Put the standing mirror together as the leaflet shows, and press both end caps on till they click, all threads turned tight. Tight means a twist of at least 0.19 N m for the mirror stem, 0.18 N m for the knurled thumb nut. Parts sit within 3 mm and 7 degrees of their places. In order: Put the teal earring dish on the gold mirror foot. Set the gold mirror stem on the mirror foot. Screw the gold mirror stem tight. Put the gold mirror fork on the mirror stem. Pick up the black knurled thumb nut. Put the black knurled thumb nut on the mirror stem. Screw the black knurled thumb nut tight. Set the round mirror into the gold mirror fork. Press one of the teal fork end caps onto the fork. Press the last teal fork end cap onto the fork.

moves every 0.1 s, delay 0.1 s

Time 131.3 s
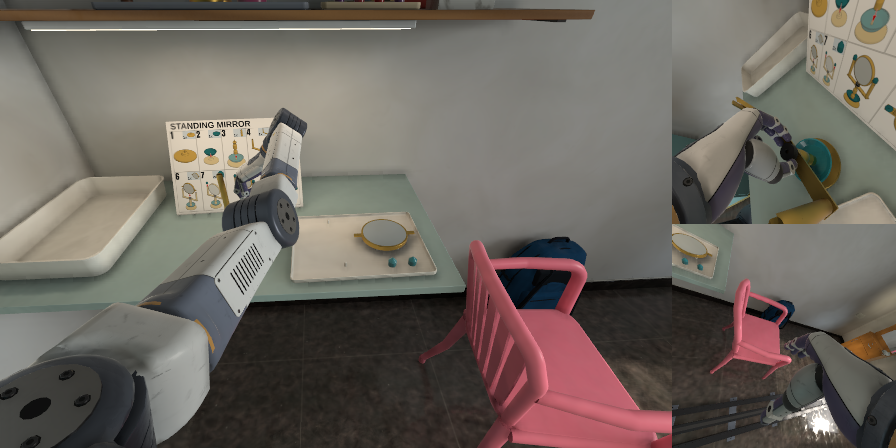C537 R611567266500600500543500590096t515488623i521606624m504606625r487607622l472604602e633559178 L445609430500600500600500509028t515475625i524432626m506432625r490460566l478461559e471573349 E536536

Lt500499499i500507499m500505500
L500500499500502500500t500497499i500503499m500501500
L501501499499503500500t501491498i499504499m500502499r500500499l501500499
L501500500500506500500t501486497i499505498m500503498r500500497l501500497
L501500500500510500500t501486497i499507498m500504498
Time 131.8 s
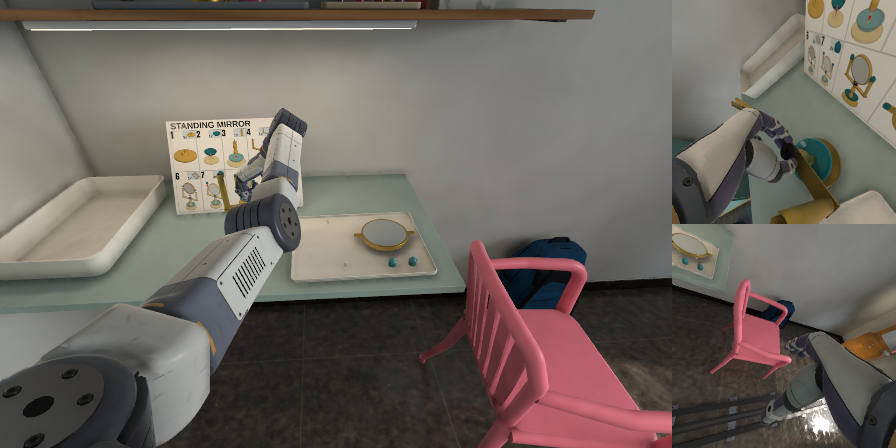C537 R611567266500600500543500590096t515488623i521606624m504606625r487607622l472604602e633559178 L446609430500600500600500506022t516473625i524436626m506435625r490460565l479461559e472574348 E536536

L500500500500521500500t500487497m500505498r500500497l501500497
L500500500500533500500r500500497
L500500500500545500500t500488497l501499498
L500500500500550500500r500500497l500500498
L500500499500553500500
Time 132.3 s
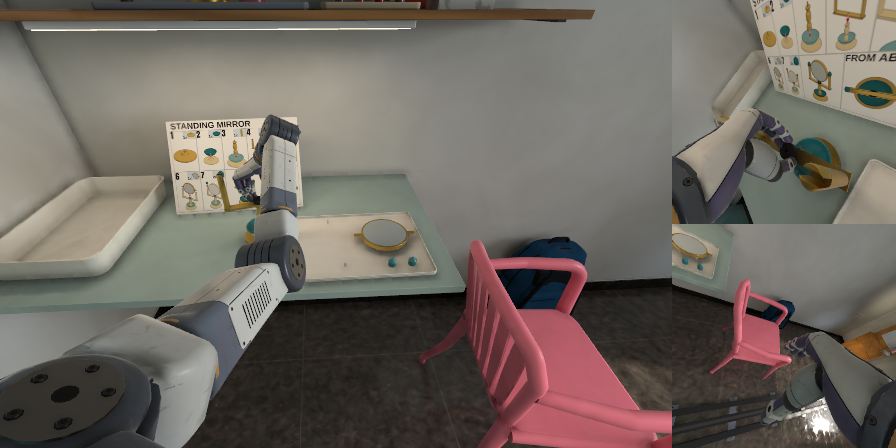C537 R611567266500600500543500590096t515488623i521606624m504606625r487607622l472604602e633559178 L446609430501600500589499455021t515471625i524436626m506435625r490460561l479460555e474591343 E536536

L500500499500554500500r500499497l500500498
L500500500501554500500
L500500500501554500500
L500500500500554500500r500499498l500499499
L500500500500554500500
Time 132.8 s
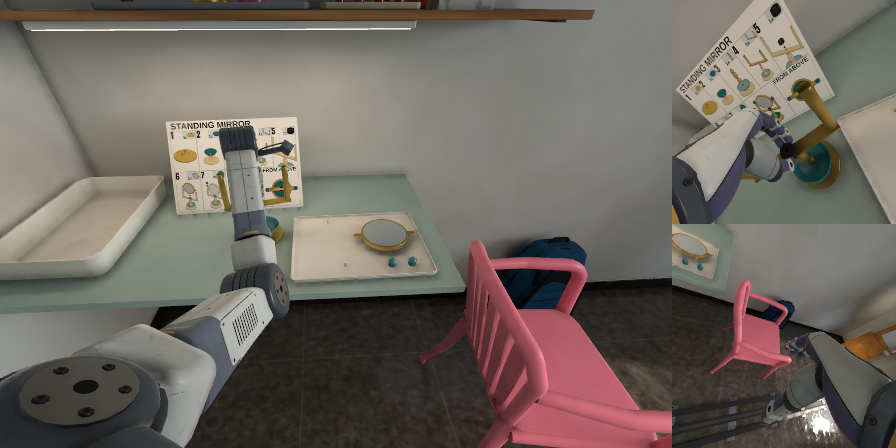C537 R611567266500600500543500590096t515488623i521606624m504606625r487607622l472604602e633559178 L446609430500600500518500402021t515471625i524436626m506435625r490459557l479460552e467603338 E536536

L500500500500554499500
L500500500500554499500t502488497r500498499l500499499
L500500500500554499500
L500500500500550499500
L500500500500534499500
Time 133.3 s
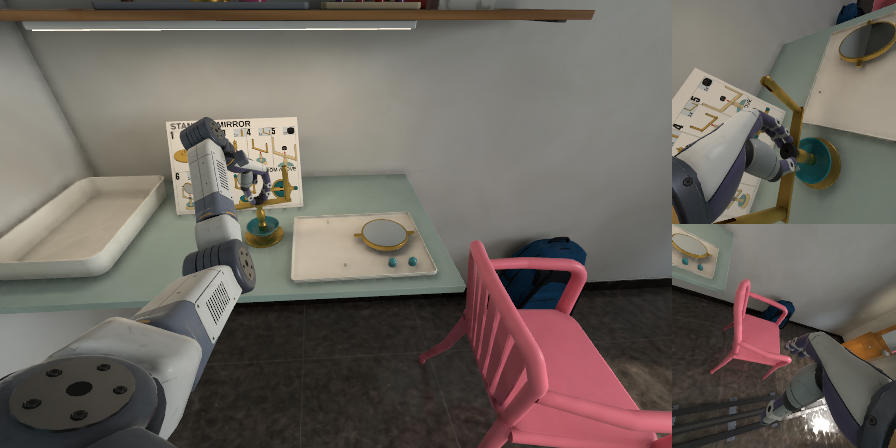C537 R611567266500600500543500590096t515488623i521606624m504606625r487607622l472604602e633559178 L446609430499600500432500426021t515472625i524437626m506435625r490457556l478459551e452594343 E536536

hold
hold
hold
L500500500500498500500t500494498i499504499m500502499
L500500500500495500500t500499500i500500501m500501500
L500500500500485500500t500502500i500498500m500498500e511515496
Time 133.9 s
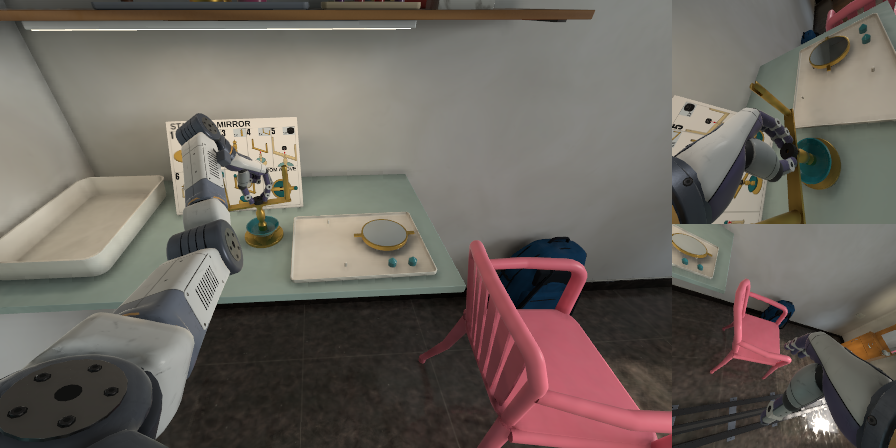C537 R611567266500600500543500590096t515488623i521606624m504606625r487607622l472604602e633559178 L446609430500600500419500441021t515472625i524437626m506435625r490457555l478458551e447586345 E536536

L500500500500474500500t500504500i500496500m500496500
L501500500500461500500
L501500500500451500500t500502500i500496500m500499500r500501501l500500501
L501500500500444500500t500499500i500498499r500502504l500501504
L500500500500442501500l501503504e532519489
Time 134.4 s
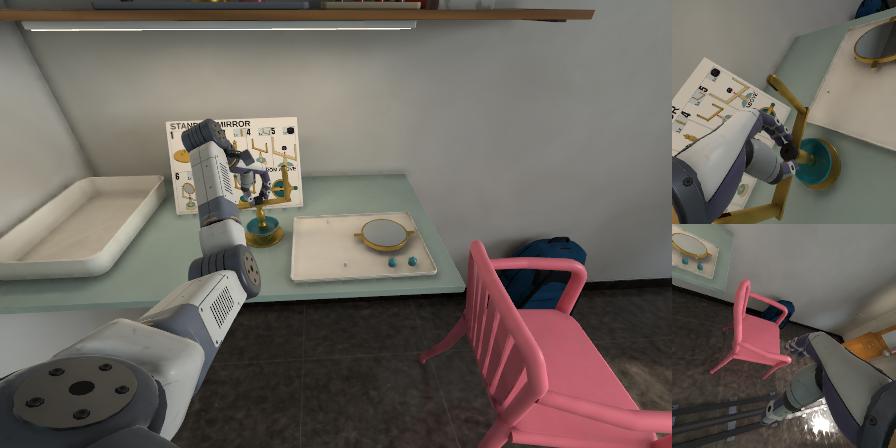C537 R611567266500600500543500590096t515488623i521606624m504606625r487607622l472604602e633559178 L446609430500600500449500414029t515476625i524432626m506431625r490457556l478458551e455598341 E536536

L500500500500443501500i499500500r500502506l500501504
L501500500500443501500r500501504l500500503
L501500501499443501500r500500504l500500503
L500499501499443501500i500501500r500500502
L500499501500443501500r500500502l501500502
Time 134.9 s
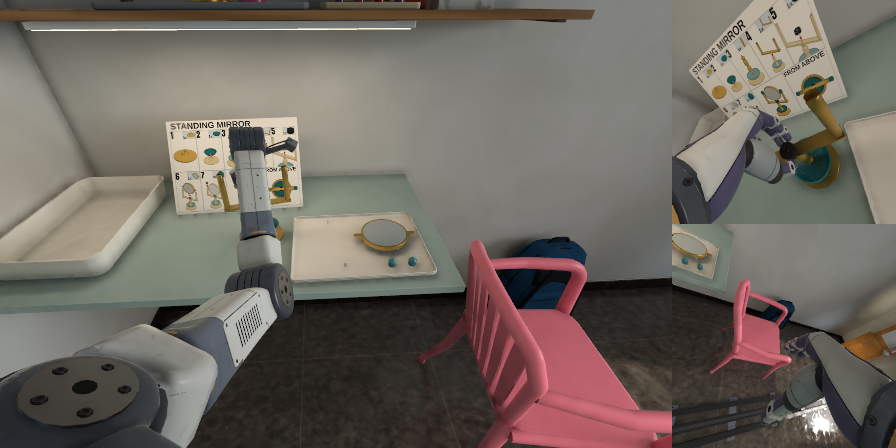C537 R611567266500600500543500590096t515488623i521606624m504606625r487607622l472604602e633559178 L446609429501600500544500410028t515475625i524431626m506432625r490460563l478460556e470602338 E536536

L500499501500444501500r500500502
L501499500499452501500
L500499500499460501500l500501501
L499499500499466501500
L499499500500475501500
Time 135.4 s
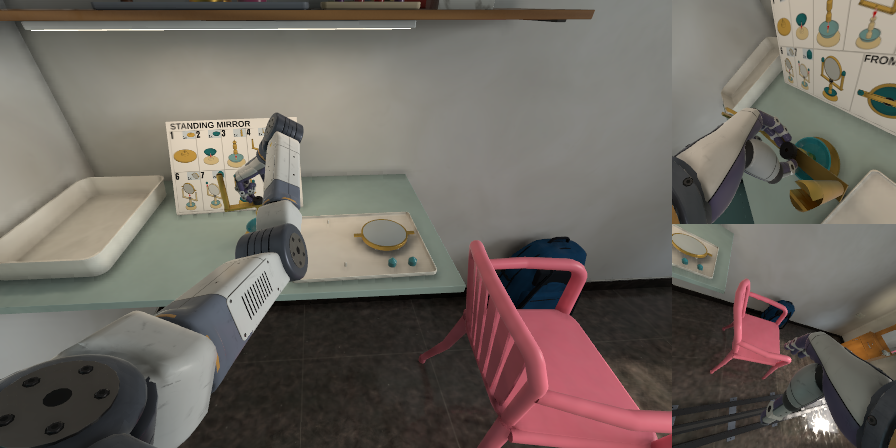C537 R611567266500600500543500590096t515488623i521606624m504606625r487607622l472604602e633559178 L446609430501600500599499485028t515475625i524432626m506432625r490459566l479461559e474584346 E536536

L500499500500487500500
L501500500500496500500
L500500500
hold
Lt500494500i500506500m500504501
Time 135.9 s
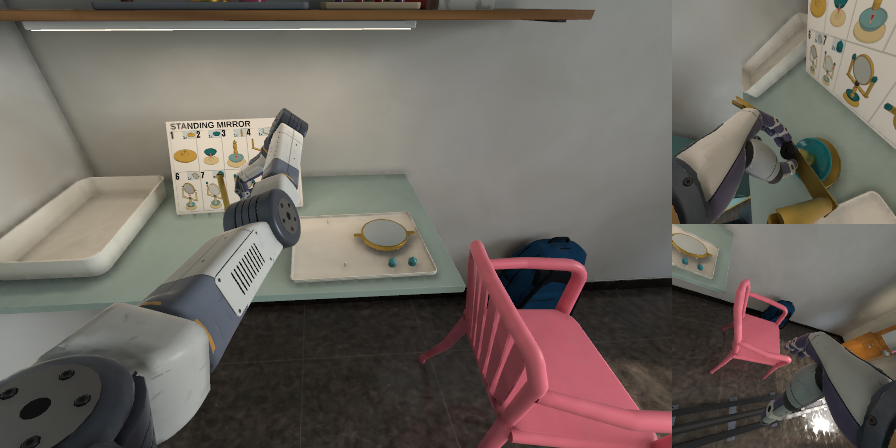C537 R611567266500600500543500590096t515488623i521606624m504606625r487607622l472604602e633559178 L446609430500600500600500508028t515475625i524432626m506432625r490459566l479461560e472573349 E536536

L500500500
L500500500500501499500t500494500i500507500m500505500
L500500500500502499500t500496499i500503499m500502499
L500500500500503500500t500491497i499504498m500503498r500500499l500499499
L500500500500506500500t501487496i499506497m500505497r500500497l501500497
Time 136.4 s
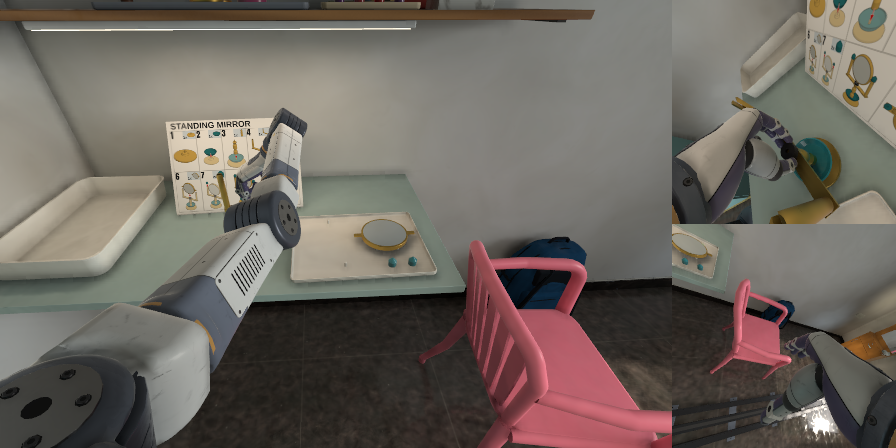C537 R611567266500600500543500590096t515488623i521606624m504606625r487607622l472604602e633559178 L446609430501600500600499507022t515473625i524436626m506435626r490459566l479461560e472573349 E536536

L500500500500511500500t501487496i499507498l501499497
L499500500501522500500r500500497
L499500500501534500500r500500497l501500498
L500500500500545500500l500500498
L500500500500551501500r499500497l500500498
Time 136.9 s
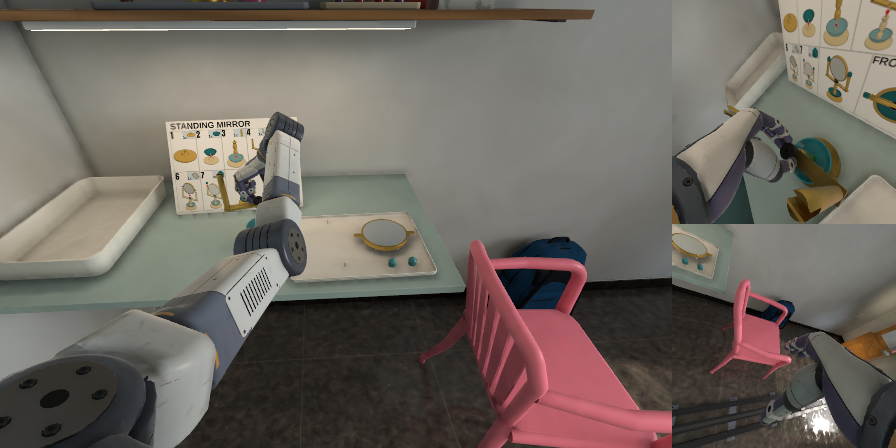C537 R611567266500600500543500590096t515488623i521606624m504606625r487607622l472604602e633559178 L445609430501600500599499485021t515472624i524436625m506435625r491459562l479460556e474587345 E536536

L500500500501553500500
L500500500501554500500r500499497l500499498
L499500500500554500500
L499500500500555501500
L500499500500555500500r499499498l500499498
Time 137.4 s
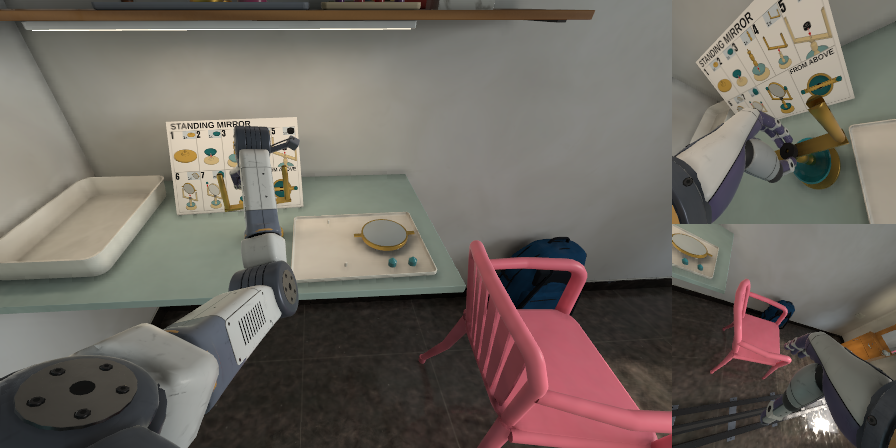C537 R611567266500600500543500590096t515488623i521606624m504606625r487607622l472604602e633559178 L446609430501600500543500410021t515472624i524436626m506435625r490459558l479459553e469602338 E536536

L500499500500554500500
L500500500500554499500
L500500500500554499500
L500499500500554499500
L500499500500549499500
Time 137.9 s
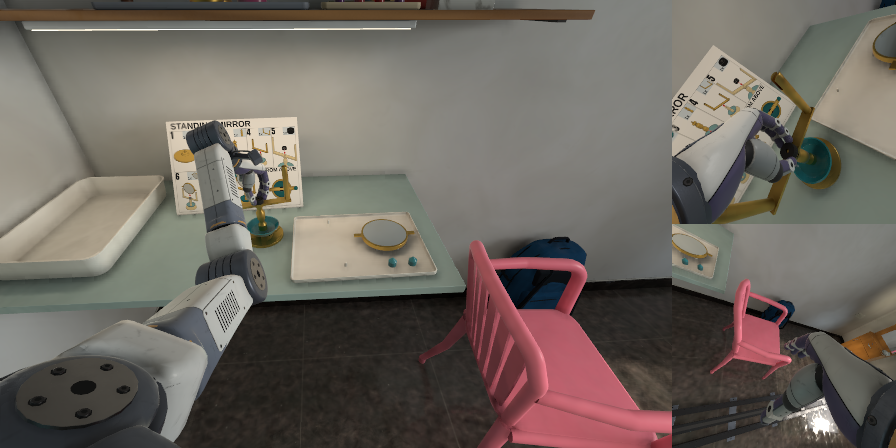C537 R611567266500600500543500590096t515488623i521606624m504606625r487607622l472604602e633559178 L446609430499600500453500412021t516472624i524436626m506435625r490458556l478458551e455597342 E536536

L500499500500531499500
L500499499500513499500
hold
hold
hold
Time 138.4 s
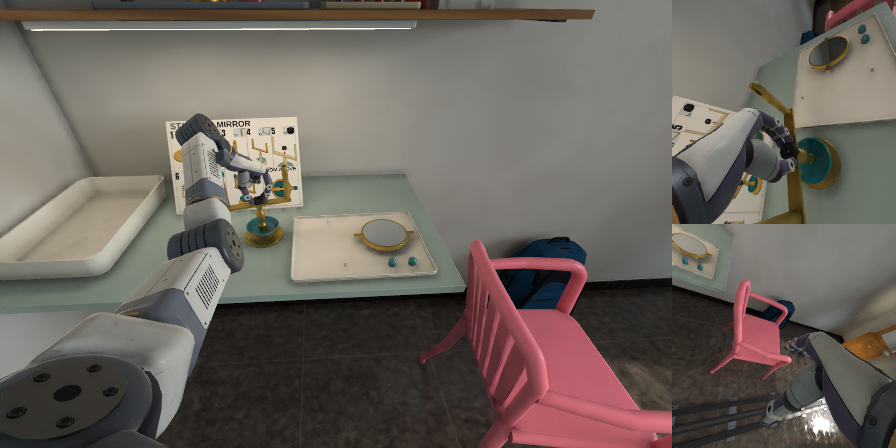C537 R611567266500600500543500590096t515488623i521606624m504606625r487607622l472604602e633559178 L445609429500600500418500442021t515472624i524436626m506435625r490458556l478458551e447585345 E536536

hold
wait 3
L500498500500498500500t500491498i499505499m500503499r500499500
L500498500500494500500t500498500i500501500m500501500
L500499499500485500500t500501500i500499500m500499500r500501500
L500499499500475500500t500503500i500497500m500497500r500501500
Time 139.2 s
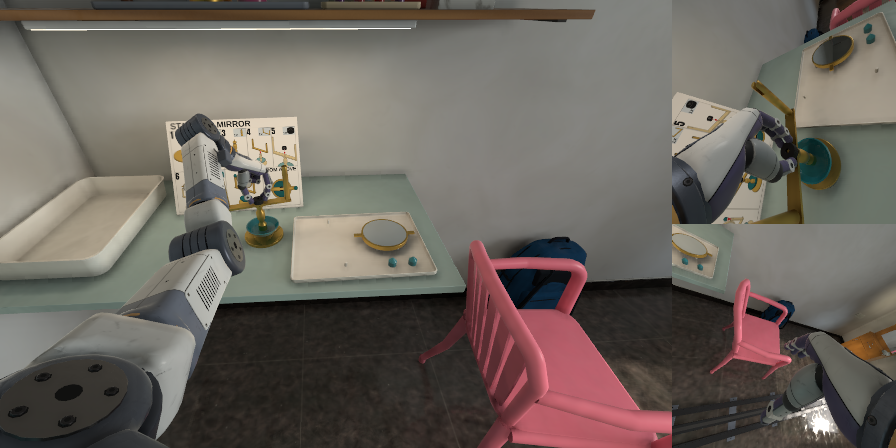C537 R611567266500600500543500590096t515488623i521606624m504606625r487607622l472604602e633559178 L446609430501600500420500439022t515472625i524436626m506435625r490457556l478458551e448586345 E536536

L501499500500461500500e524532488
L500500500500450501500
L501501500500444500500i500498500r500500502l500501501
L501501500500443500500r500500504l500501503
L501500500499444500500r500501503
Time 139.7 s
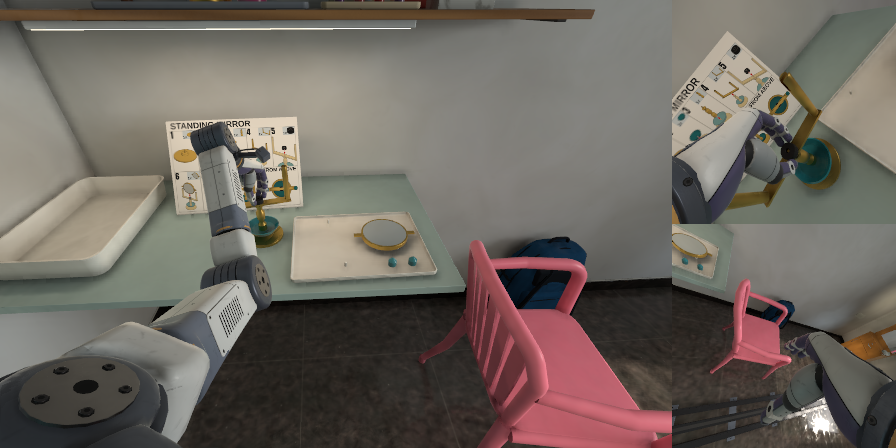C537 R611567266500600500543500590096t515488623i521606624m504606625r487607622l472604602e633559178 L445608430501600500487501401028t515475624i524432626m506432625r490459557l478459552e458600340 E536536

L500500500499443501500r500501506l501501505
L500500501499443501500
L501501501499443501500r500500504l500500503
L501500500499443501500r500500502l500500502
L500499500499444502500t500499500r500500502
